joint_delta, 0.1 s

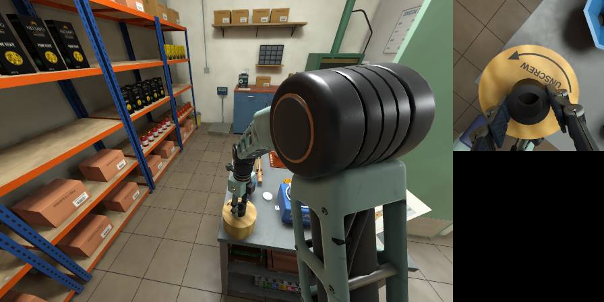R joints -37 20 -13 114 6 46 -41, 415 187 914, -1 0 -100, 88 -48 -1, 52. Torso joints 311. Base. Head 12 33. Camera 7 154 1467, 82 18 -55, 22 -98 0

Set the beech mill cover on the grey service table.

R496502499499495500507520 B500500500
